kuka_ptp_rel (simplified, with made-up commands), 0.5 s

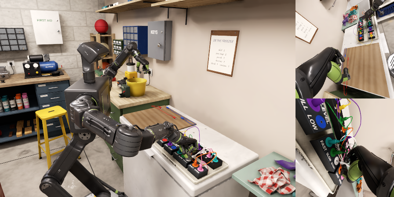R joints 88 47 -106 106 33 -51 28, 572 -200 66, 41 -40 -82, 71 71 0, 1, tips 17 35 107, 19 56 109, 6 45 63, -10 43 56, -22 42 51. L joints 89 94 -39 111 115 -99 -2, 300 399 368, -1 0 -100, -87 49 1, 12, tips 17 -28 107, 17 -66 108, 6 -44 74, -10 -40 66, -21 -39 60. Torso joints 426. Base. Camera 342 -1007 686, 0 94 -34, 100 0 0

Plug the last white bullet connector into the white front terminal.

R: PTP_REL {A1 -0.53, A2 -0.41, A3 0.22, A4 0.67, A5 -0.83, A6 -0.93, A7 0.89}
R: GRIP(0.3)
R: SET_thumb({thumb_x 0.0, thumb_y -2.9, thumb_z 1.0})
R: SET_index({index_x -0.9, index_y 1.9, index_z 1.1})
L: GRIP(11.6)
